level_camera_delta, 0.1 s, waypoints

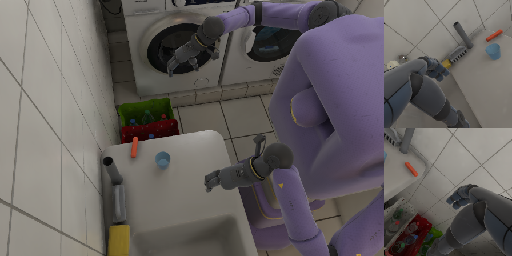R 20 833 717, 0 100 0, -98 0 -21, 83, tips 17 -11 104, 26 92 107, 7 92 107. L 144 791 271, 0 100 0, 98 0 21, 83, tips 17 11 104, 26 -92 107, 7 -92 107. Camera 1020, 5 87 49, 100 -6 0

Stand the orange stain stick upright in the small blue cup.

R501512500500500500500 L500512499500500500500
